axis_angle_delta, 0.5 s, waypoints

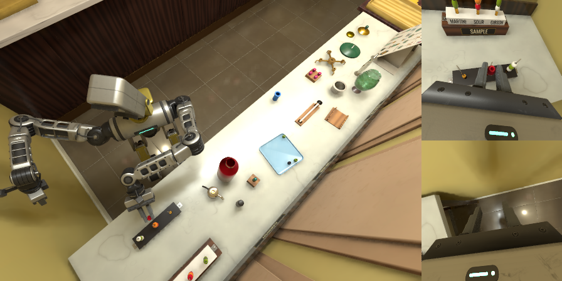R 236 -529 970, 13 -39 -91, -95 -31 0, 45. L 509 -114 979, 79 -2 -62, -2 -100 0, 19. Base. Camera 618 96 1905, -33 18 -92, 41 91 4

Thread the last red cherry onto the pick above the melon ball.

left position: 0.5 -0.2 -0.1; rotation: -0.60 -0.43 -0.67 0.2; gripper: 1.7
base: 0.0 0.0 0.0
